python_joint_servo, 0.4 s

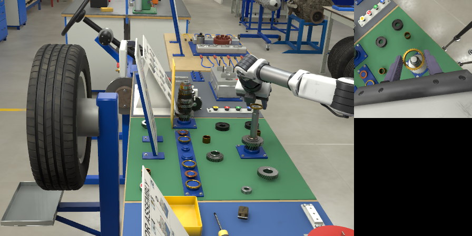R joints -50 101 89 113 43 68 66, 616 -177 194, -33 -55 -76, -86 50 1, 49. Torso joints 684. Base. Camera 1024 1284 748, -8 -92 -38, -100 7 4
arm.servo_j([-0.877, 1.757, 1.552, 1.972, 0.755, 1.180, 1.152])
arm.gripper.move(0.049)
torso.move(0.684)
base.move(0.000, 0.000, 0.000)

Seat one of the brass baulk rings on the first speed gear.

arm.servo_j([-0.866, 1.689, 1.680, 1.987, 0.854, 1.093, 1.199])
arm.gripper.move(0.039)
